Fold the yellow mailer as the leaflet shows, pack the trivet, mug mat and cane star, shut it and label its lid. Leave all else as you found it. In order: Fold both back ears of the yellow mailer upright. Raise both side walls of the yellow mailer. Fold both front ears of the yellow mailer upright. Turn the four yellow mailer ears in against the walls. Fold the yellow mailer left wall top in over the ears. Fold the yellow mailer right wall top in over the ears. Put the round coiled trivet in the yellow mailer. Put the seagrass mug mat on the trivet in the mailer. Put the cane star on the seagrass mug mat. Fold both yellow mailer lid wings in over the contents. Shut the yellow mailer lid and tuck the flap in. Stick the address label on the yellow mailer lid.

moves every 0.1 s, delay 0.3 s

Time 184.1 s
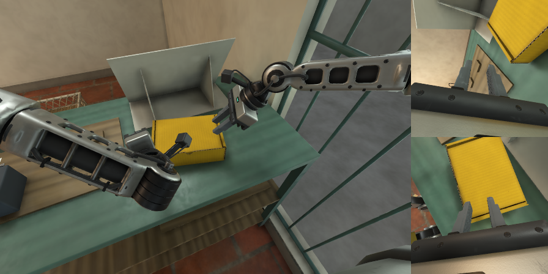C548 R507591342431572509507494600030e604530298 L450587325447542574525591467030e415527287 E488549

R503496498491521512500e505484496 L449500500502479503500e484501491
R502496498492518509500 L455500500502481503500
R503497498492517507500e489463512 L457499500502482503500e493502496
R504498498492516504500e486464512 L458499500501482503500e490503493
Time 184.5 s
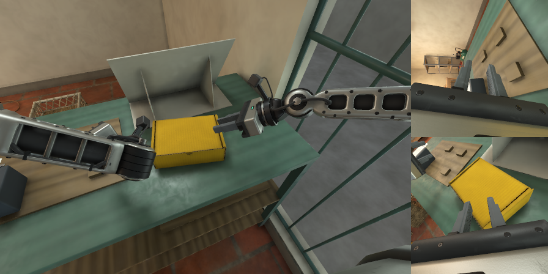C548 R509589340419552527541519589030e611530292 L422587326420536549530593481030e406528283 E488549

R506500499492516502500e488473509 L459499500502483502500e490504493
R506500499492516500500e492482505 L457500500502482502500
R507500498491516497500e493487503 L453499500502480503500
R508501497490516495500e495486502 L449500499502478503500
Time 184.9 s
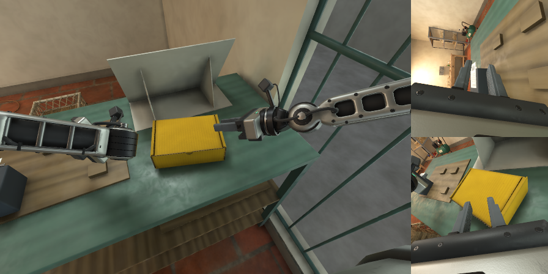C548 R510587340423548541559533573030e606516296 L403586325408531526530595491030e402529280 E488549

R508501495489515492500e490485504 L446501499502476504500
R508502494488514489500e487481506 L445504498502475504500
R508502494489511487500e483479507 L454511493502477503500
R507502494490508487500e481478507 L465520489503480503500
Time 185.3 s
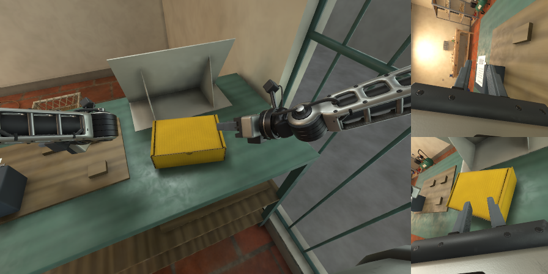C548 R514587339436558551576538552030e603510298 L382586325404526497526596503030e401532278 E488549

R507502494490506487500e481478506 L472525487502482503500
R508502493488505485500e477474505 L481519490501488502500
R509501493485505481500e470472506 L492509496501495501500
R510501491483505479500e470478507
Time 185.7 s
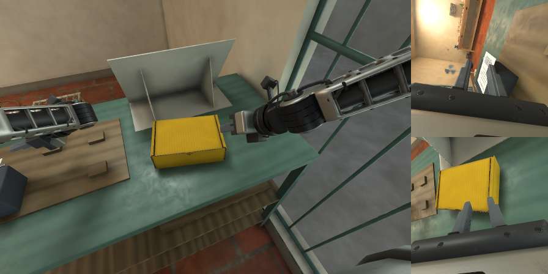C548 R517588336456575549589529535030e596501300 L364593321409522466518597514030e407543281 E488549

R510500489480504480500e476490508
R509500489480504482500e484502509
R505500492486502489500e491506507
hold
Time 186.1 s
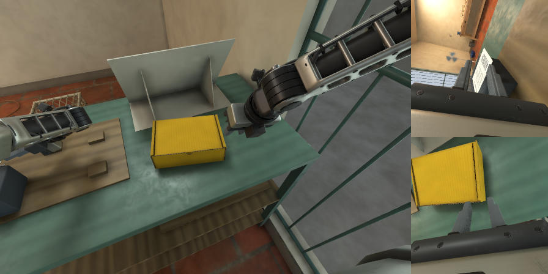C548 R521588333483593532597510524030e585492303 L360596319411521459515597516030e410546281 E488549

hold
hold
L496510498
L491519496
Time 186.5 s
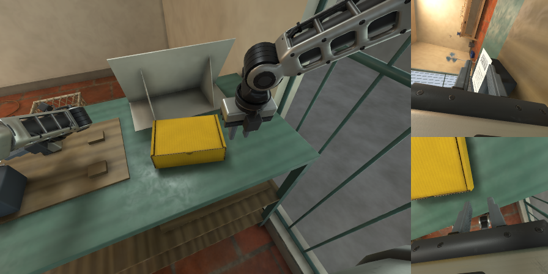C548 R523588330496598517598500521030e583494304 L360596319411521459515597516030e409546281 E488549

L486517493
R500500499 L484508493
L485503493
R500500500 L488501494
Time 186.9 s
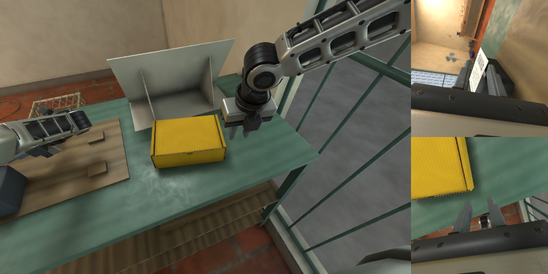C548 R523588330496598517598500521030e583494304 L358601318411521459515597516030e411550280 E488549

L493500497
hold
hold
L500500500500500500497
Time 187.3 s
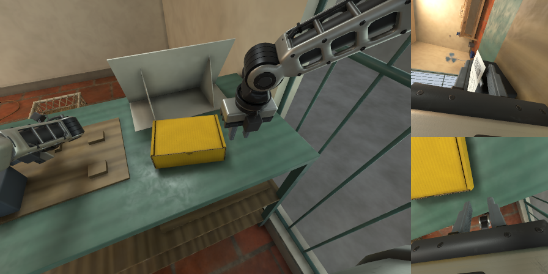C548 R523588330496598517598500521030e583494305 L352602315411521459515597516030e408550279 E488549

hold
L500500500500500500497
hold
L500500500500500500497
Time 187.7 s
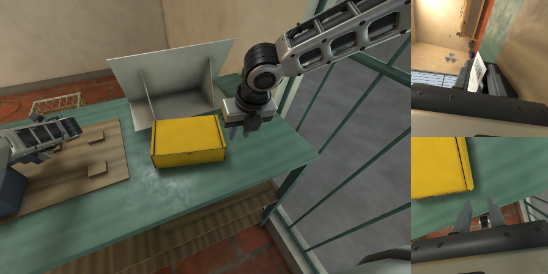C548 R523588330496598517598500521030e583494304 L352602315411521459515597516027e408550279 E488549

hold
L500500500500500500497
hold
L500500500500500500497
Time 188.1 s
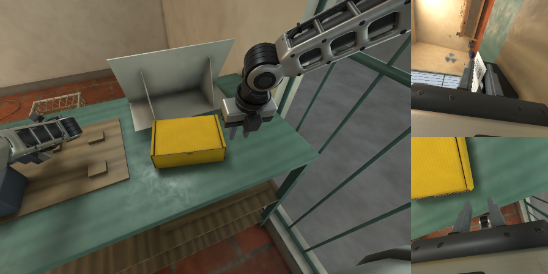C548 R523588330496598517598500521030e583494304 L352602315411521459515597516021e408550279 E488549

hold
L500500500500500500497
hold
L500500500500500500497
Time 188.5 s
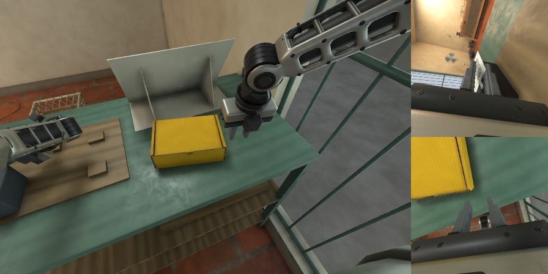C548 R523588330496598517598500521030e583494304 L352602316411521459515597516015e408550279 E488549

hold
L500500500500500500497
hold
hold
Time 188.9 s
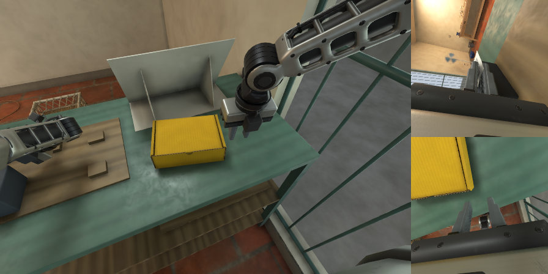C548 R523588330496598517598500521030e583494304 L352602316411521459515597516008e408550279 E488549

hold
R496499504501494500470e502506502 L500497500
R491499507502487500500e505513504 L500493500
R490499508502484500500e506516505 L500487500
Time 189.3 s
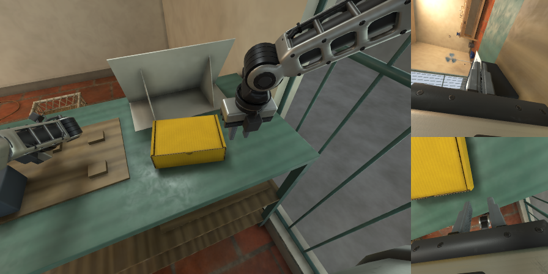C548 R523588330496598517598500521030e583494305 L352602316411521459515597516001e408550279 E488549

R490498508502484501500e506516504 L502484501
R490498508503485501500e507515503 L514475505501504500500
R489499508503485501500e503515504 L530470509501508499500
R490498508503484501500 L543478511503514499500
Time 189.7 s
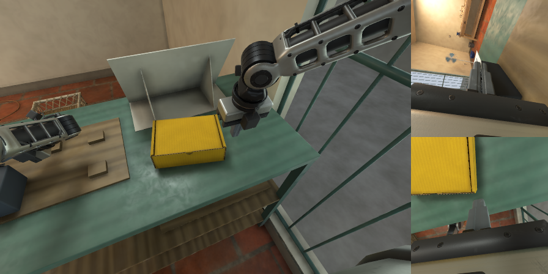C548 R519588333493598519592500538000e585500306 L352598316411521459515597516000e405546278 E488549

R490498508502484501500 L552492513504520499500
R489498508502484501500 L557499513504523499500e499488501
R489498508503485501500 L559499514504523499500e506491506
R490498508503485501500 L559499514504523499500e510494509
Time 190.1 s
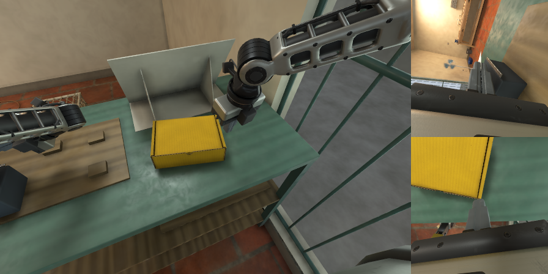C548 R515587336487597520581499559000e586504308 L366589320406523474519597517000e399536276 E488549

R489498508503484501500 L559500515504523499500e515497512
R489499507502484500500 L559500514504523499500e515499511
R489498507502485500500 L560499514505523499500e518499512
R490498507503485501500 L561499513505524499500e521500513
